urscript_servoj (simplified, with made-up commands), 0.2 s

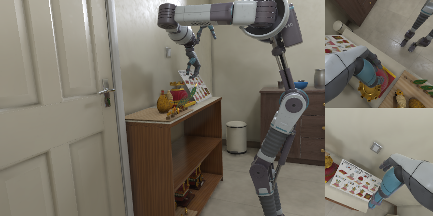R joints 95 88 -51 117 85 -83 29, 550 -486 1335, 0 0 -100, 100 0 0, 119, tips 21 -14 152, 30 130 154, 6 130 155. L joints 111 13 -102 101 97 -77 -27, 553 -105 1056, 20 54 -82, 34 75 57, 26, tips 21 -34 153, 34 -81 154, 9 -81 155. Torso joints 533. Base. Camera -133 1552 1119, 48 -86 -16, -87 -48 -6
right: servoj([1.6518, 1.5403, -0.8972, 2.0473, 1.4835, -1.4468, 0.5034])
right: rq_move(0)
right: set_thumb([0.021, -0.014, 0.152])
right: set_index([0.030, 0.130, 0.154])
right: set_middle([0.006, 0.130, 0.155])
left: servoj([1.9421, 0.2232, -1.7884, 1.7543, 1.6921, -1.3440, -0.4728])
left: rq_move(199)
left: set_thumb([0.021, -0.034, 0.153])
left: set_index([0.034, -0.081, 0.154])
left: set_middle([0.009, -0.081, 0.155])
set_torso([0.533])
set_base([0.000, 0.000, 0.0000])

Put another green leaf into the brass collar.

right: servoj([1.6516, 1.5392, -0.8977, 2.0474, 1.4817, -1.4489, 0.5038])
left: servoj([1.9367, 0.3409, -1.8178, 1.9398, 1.6380, -1.3262, -0.7057])
left: rq_move(200)
left: set_thumb([0.022, -0.034, 0.153])
left: set_index([0.034, -0.082, 0.154])
left: set_middle([0.009, -0.081, 0.154])
set_base([0.000, 0.000, -0.0002])
